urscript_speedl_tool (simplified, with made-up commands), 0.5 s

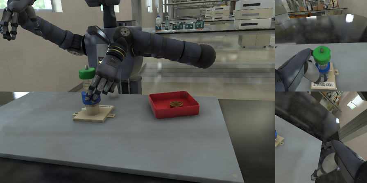R -397 39 755, 0 100 0, -39 0 -92, 96, tips 15 -12 123, 21 106 124, 4 106 125, -13 107 122, -28 104 102. L -157 225 611, -52 85 -5, -10 0 100, 56, tips 15 -11 124, 24 -82 125, 6 -83 125, -10 -40 66, -21 -39 59. Camera 301, -2 35 94, 100 6 0

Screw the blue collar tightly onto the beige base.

right: speedl(in_tool([0.000, 0.000, 0.000, 0.00, 0.00, 0.00]), a=5)
right: rq_move(0)
right: set_thumb([0.000, 0.000, 0.000])
right: set_index([0.000, 0.000, 0.000])
right: set_middle([0.000, 0.000, 0.000])
right: set_ring([0.000, 0.000, 0.000])
right: set_little([0.000, 0.000, 0.000])
left: speedl(in_tool([0.000, 0.000, -0.002, 0.07, 0.01, -0.11]), a=5)
left: rq_move(162)
left: set_thumb([0.003, -0.041, -0.007])
left: set_index([-0.002, 0.019, -0.002])
left: set_middle([0.000, 0.019, -0.004])
left: set_ring([0.000, -0.001, -0.003])
left: set_little([0.000, 0.000, -0.002])
